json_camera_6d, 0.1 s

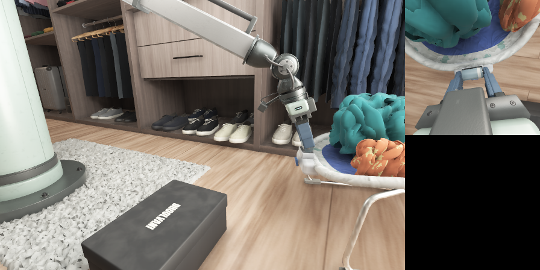R 302 14 636, 37 91 19, -24 29 -93, 49. Camera 466, -5 -96 -29
{"arm": {"position": [0.302, 0.014, 0.636], "rotation": [0.896, -0.297, -0.330, -0.244, 0.290, -0.925], "gripper": 0.049}}

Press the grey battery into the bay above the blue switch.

{"arm": {"position": [0.302, 0.018, 0.637], "rotation": [0.896, -0.297, -0.330, -0.244, 0.290, -0.925], "gripper": 0.039}}
